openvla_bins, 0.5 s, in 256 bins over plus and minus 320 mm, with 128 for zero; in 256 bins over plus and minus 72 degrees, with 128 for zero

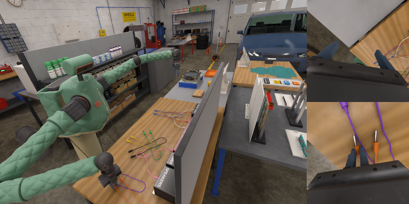R -223 476 833, 10 86 49, 69 -42 59, 12. L 253 -313 1586, 9 87 49, 10 48 -87, 110. Base. Camera 814, -10 -87 -49

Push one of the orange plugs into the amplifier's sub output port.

138 97 123 125 101 112 0 128 128 128 128 128 128 255 128 128 128
